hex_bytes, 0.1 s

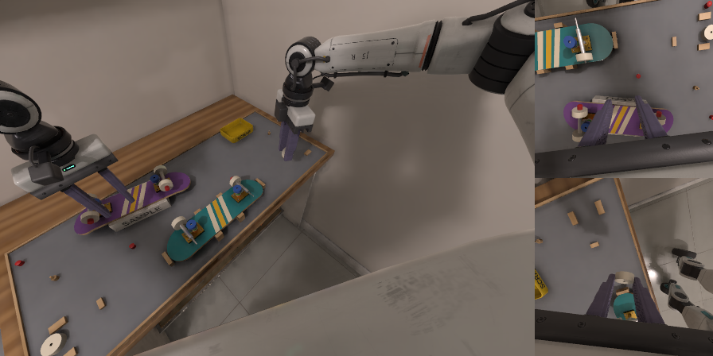R 55 412 426, -7 100 -2, 32 0 -95, 35. L -361 403 237, 0 100 0, -69 0 -72, 44. Base. Camera 1348, 0 79 62, 100 0 0

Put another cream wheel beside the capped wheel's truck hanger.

79F83A80480388268DCDB800800800800800800A77800800800
